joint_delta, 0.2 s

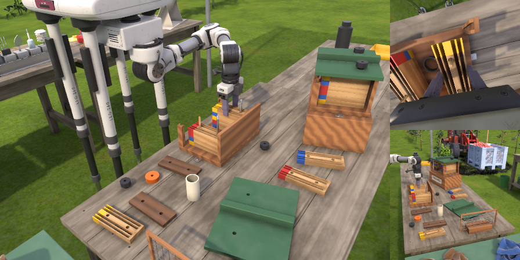R joints -87 98 79 135 78 94 131, 556 113 108, 0 3 -100, 0 100 3, 55. Torso joints 571. Base. Camera 1127 -766 672, -55 64 -53, 77 63 -5

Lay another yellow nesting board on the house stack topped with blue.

R500499501501501499500513 B500500500
